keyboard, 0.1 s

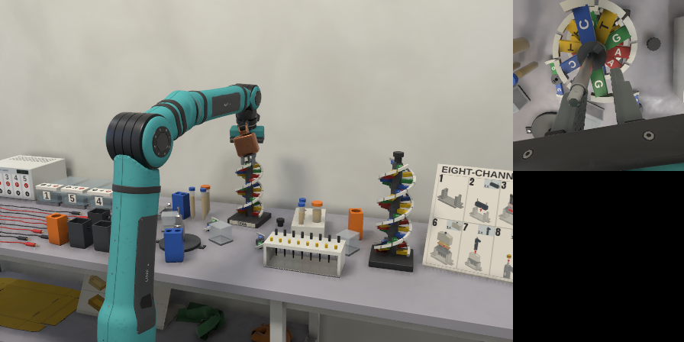R -32 361 1541, 2 99 15, 99 0 -12, 26. Base. Camera 590, 0 25 97, 100 1 0

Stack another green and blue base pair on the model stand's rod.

> r12 s7 i1 z4
